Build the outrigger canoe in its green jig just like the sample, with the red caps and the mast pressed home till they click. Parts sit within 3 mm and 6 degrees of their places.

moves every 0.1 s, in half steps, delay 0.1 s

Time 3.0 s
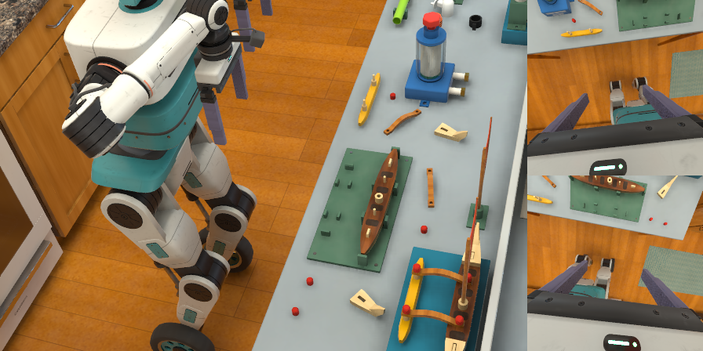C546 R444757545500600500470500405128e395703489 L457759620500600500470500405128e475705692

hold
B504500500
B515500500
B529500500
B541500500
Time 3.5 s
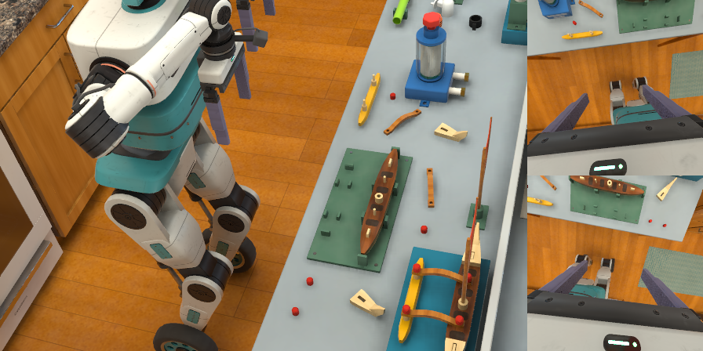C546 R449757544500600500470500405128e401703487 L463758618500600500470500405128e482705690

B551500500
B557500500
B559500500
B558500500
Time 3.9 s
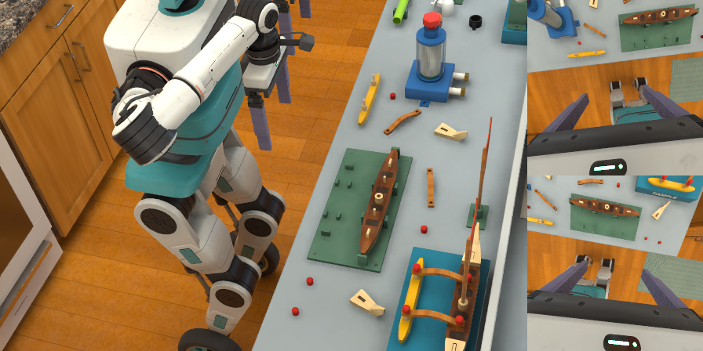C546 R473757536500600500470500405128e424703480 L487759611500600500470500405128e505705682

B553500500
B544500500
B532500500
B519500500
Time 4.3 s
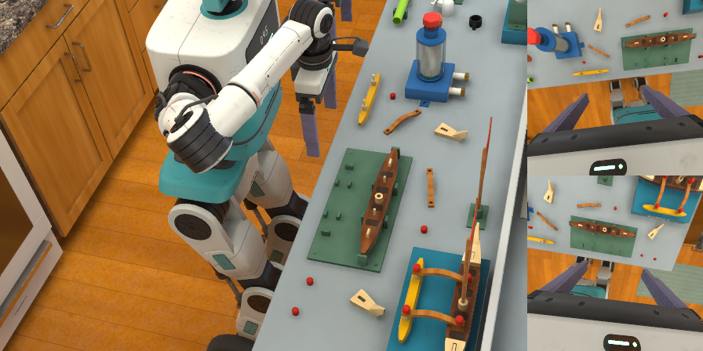C546 R493758530500600500470500405128e444703474 L507759604499600500470500405128e524705676

hold
hold
R497508493500502500460 L506508501500502500460 B500500500
R502524480500506500460 L521522498500504500460
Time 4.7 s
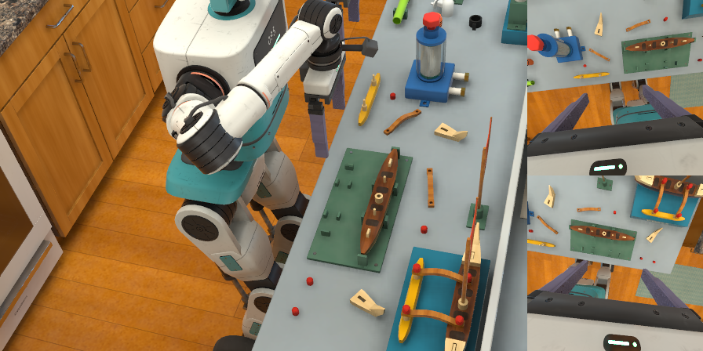C546 R493758529500600500469500405128e445704473 L508759604500600500469500405128e526706676

R509546461500512500460 L543544496500510500460
R506564448500516500500 L556560496500514500500
R503574440500520500500 L564570496500514500460
R506580434500522500460e466548473 L570576495500516498470e515544507
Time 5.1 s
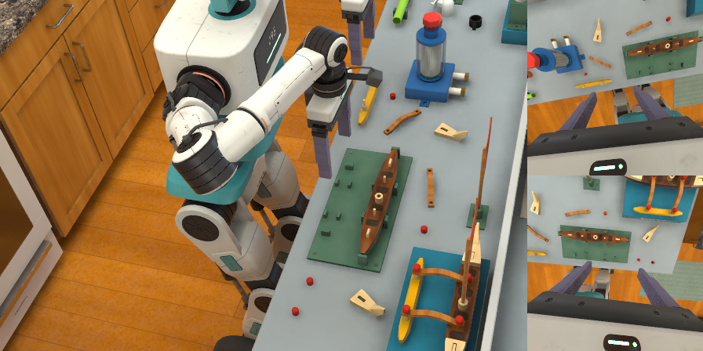C546 R495771518500600501458500409089e441713467 L520772603499600500461500408088e530715677

R509580432498522500470e466544477 L572578495498516498500
R506580434498520498500e467546480 L572576495498516498500
R506580434498520498500 L572576497500518498500
R507580432500522500500 L572576495500518498500
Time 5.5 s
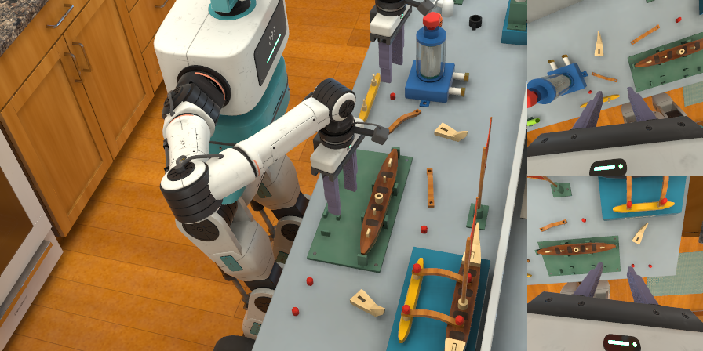C546 R497789503500600500444500417059e433724462 L536789602499600500449500414058e534725677

R509580432500522500500 L572576495498516498500
R509580432498522500500 L572578495498516498500
R506580434498520500500 L572576495500516498500
R508578438498518498500 L568576495500516498500
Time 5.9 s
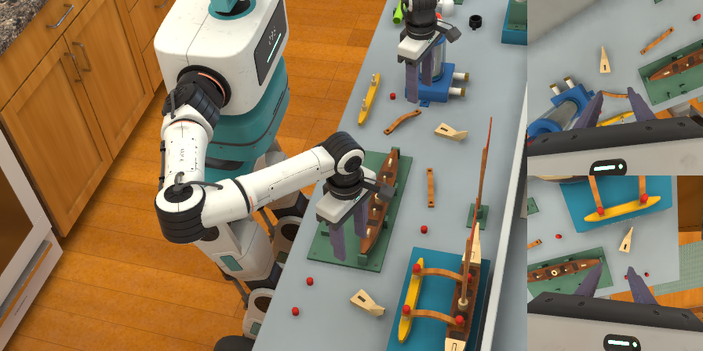C546 R498808488499600501431500428059e429732461 L552806601499600501438500421058e536735674

R507568454498514498500e496512499 L554572494498514498500
R503558474498508500500 L537568497498508498500e504524489
R502542490498504500500 L521552498498504498500e504516489
R500532498e506506499 L507532497
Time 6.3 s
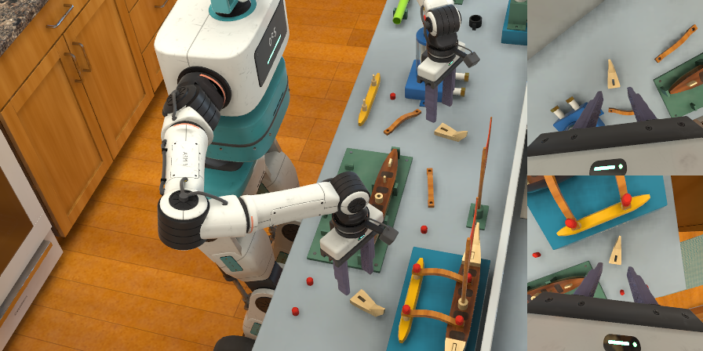C546 R499821481500600500426500433059e430734460 L561821601500600500433500426058e537741671

R500518500e498514498 L500516498
Re498506500
hold
hold
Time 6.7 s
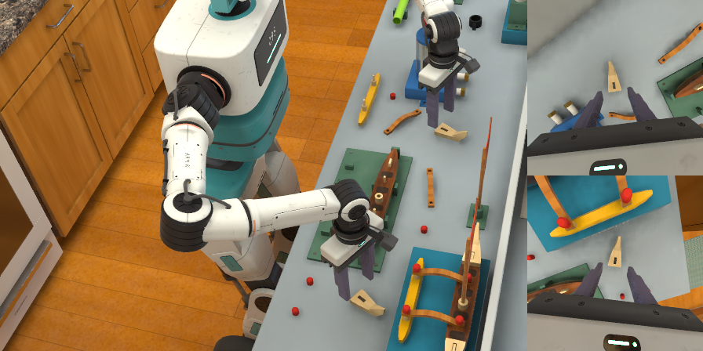C546 R499823481500600500426500433059e430735460 L561823600500600500433500426058e537743671

hold
hold
L500510500
L500522500
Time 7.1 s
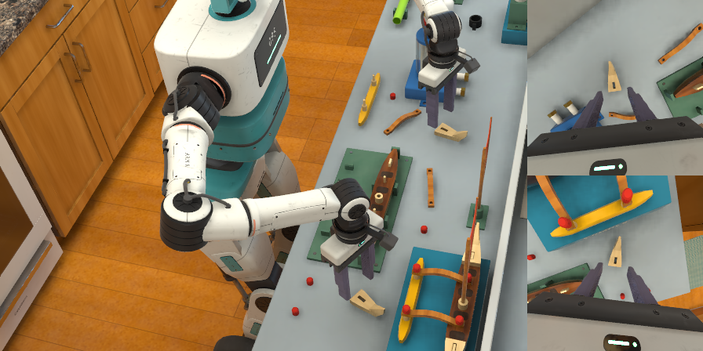C546 R499823481500600500426500433059e430735460 L561824600500600500433500426058e537743671

L500538500
L500548500
L500540500
L500526500
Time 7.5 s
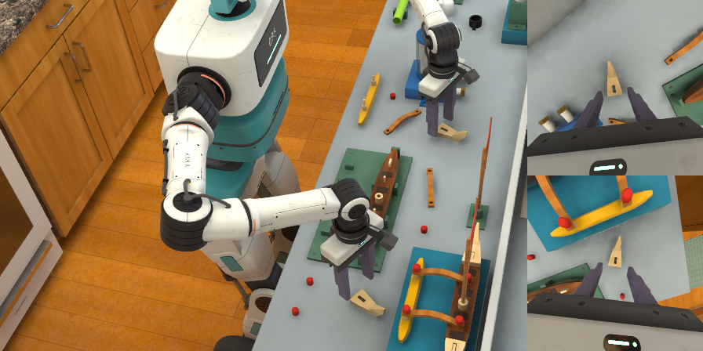C546 R499823481500600500426500433059e430735460 L561833600500600500433500426058e538747670

L500512500
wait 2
L500500500500500500460
L500500500500500500460
L500500500500500500460
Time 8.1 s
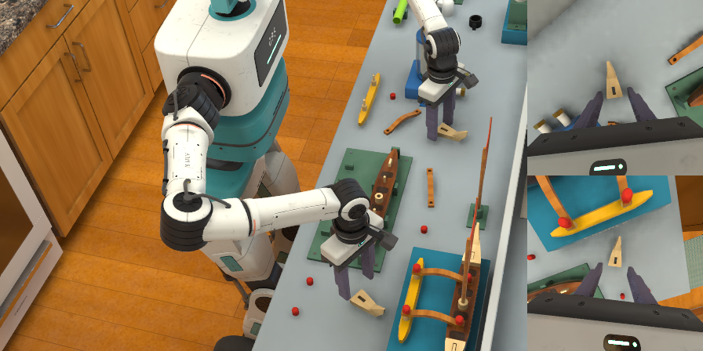C546 R499823481500600500426500433059e430735460 L561834600500600500433500426058e538748670

hold
L500500500500500500461
hold
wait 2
L497496495500492500500
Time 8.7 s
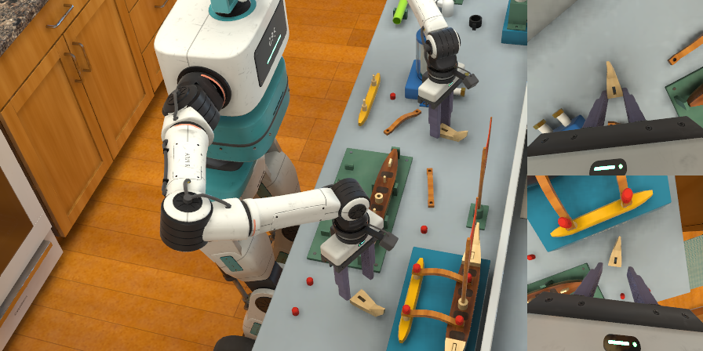C546 R499823481500600500426500433059e430735460 L561834600500600500433500426035e538748670

L490490488500482500500
L482480476500468500500
L476472467500454500500
L469468462500446502500e505482474
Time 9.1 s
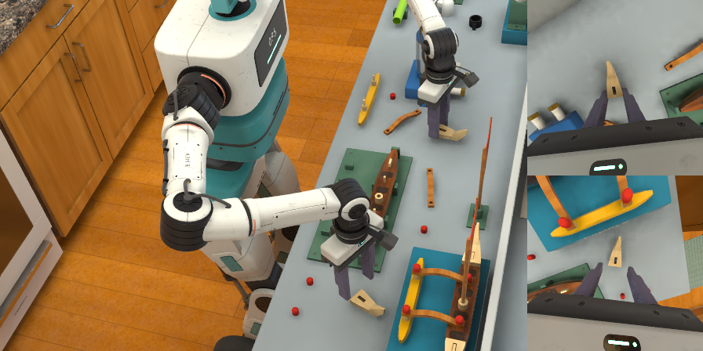C546 R499823481500600500426500433059e430735460 L558831597501600500448500415035e538746667

Re500500500 L465466459500442502500e504482470
L465470459500438500500e506482471
L462472462500438500500
L462468462500438500500
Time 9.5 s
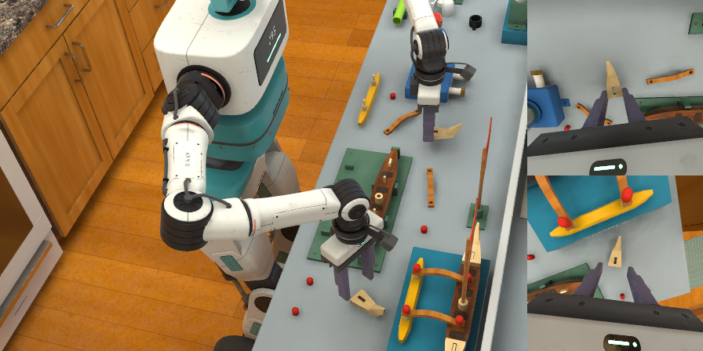C546 R499823481500600500426500433059e430735460 L550824588500600500491500400035e539742660

L458472462500438502500
L458474462500438502500
L460478464500440500500
L460480464498440500500
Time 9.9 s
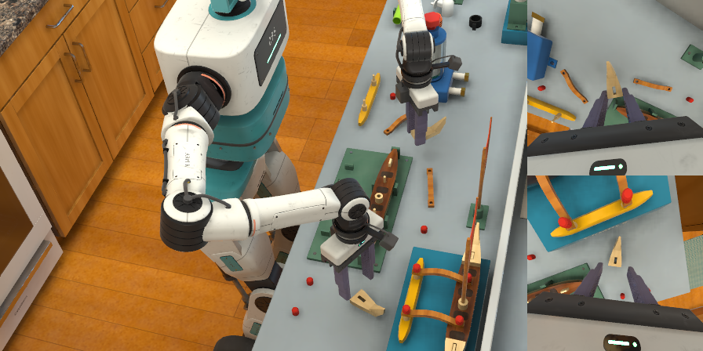C546 R499823481500600500426500433059e430735460 L541818579500600500537500407035e540740653

L458480464498438500500
L460482462500438500500
L462486462500440502500
L464492465500442502500
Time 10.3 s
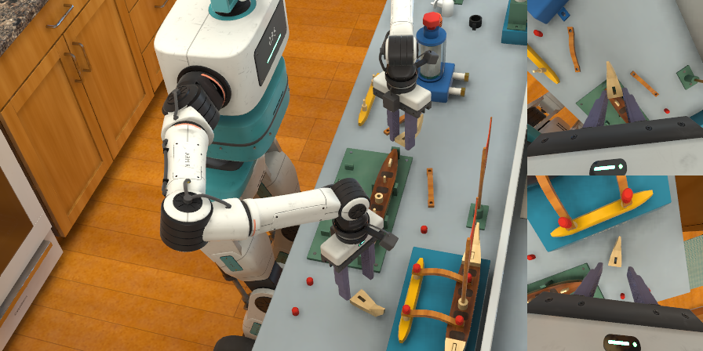C546 R499823481500600499426500433059e430735460 L532814571500600500575500434035e539738645

L467498467500448500500
L474512475500460500500
L483524485498474500500
L493530493498488500500
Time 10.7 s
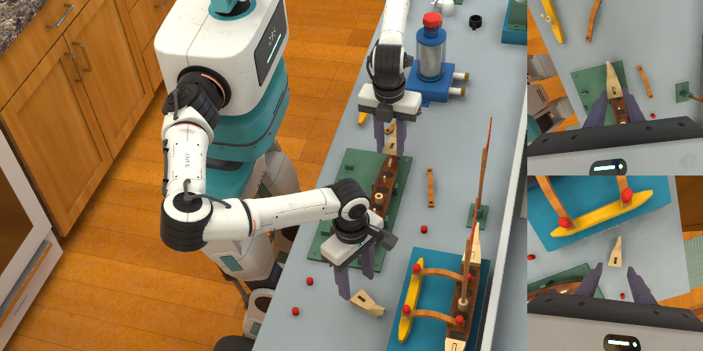C546 R499823481500600500426500433059e430735460 L525815565500600500593500464035e538739638

L498526498500496500500
L500516500
hold
hold
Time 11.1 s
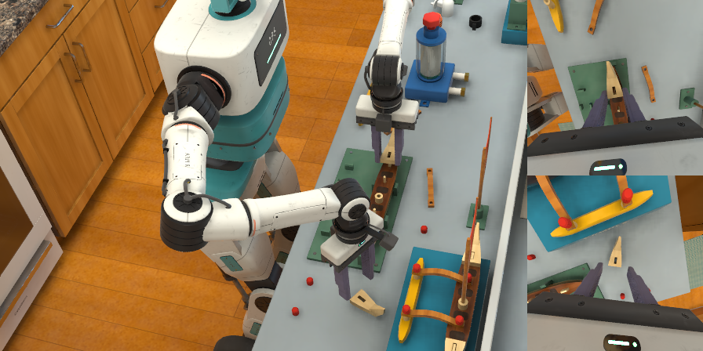C546 R499823481500600500426500433059e430735460 L525820564500600500595500467035e538741638

hold
hold
L500500500500502498500
L500502498
L500502498500502500500
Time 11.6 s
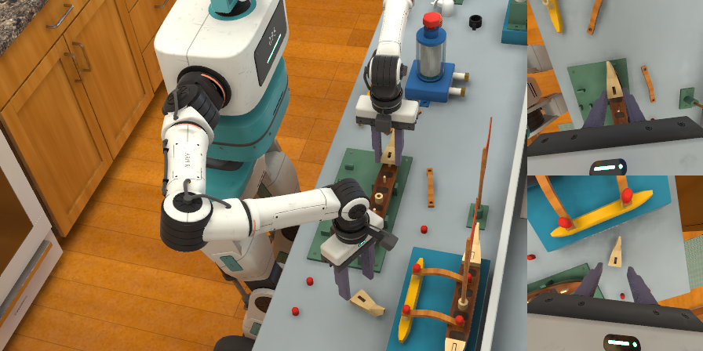C546 R499823481500600500426500433059e430735460 L525820564501600500594499467035e538741637

L502502498502504500500
L502504500
L500510500500502498500
L500516500
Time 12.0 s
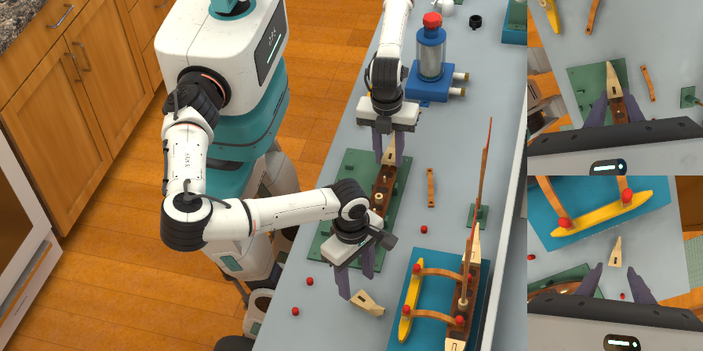C546 R499823481500600500426500433059e430735460 L525821564501600501593499464035e538742637

L500516500
L500514500
hold
hold
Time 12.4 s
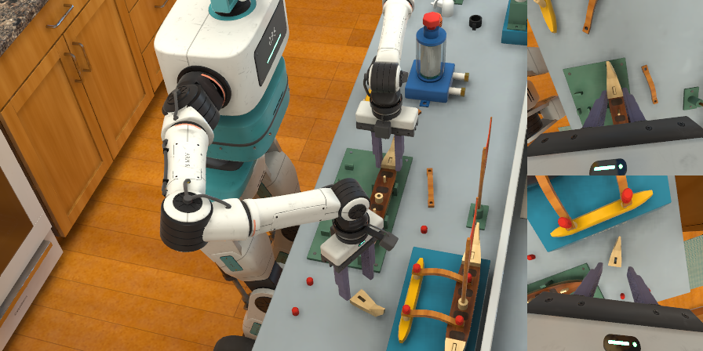C546 R499823481500600500426500433059e430735460 L525824564501600500593499464035e538743637

hold
L500500500500500500515
hold
hold
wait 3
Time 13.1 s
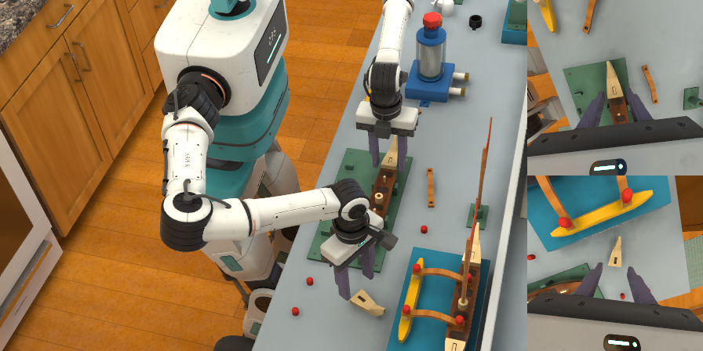C546 R499823481500600500426500433059e430735460 L525824564501600500593499464050e538743637

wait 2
L500486500
L500470502500500500494
L499448514
L496432534e504456535
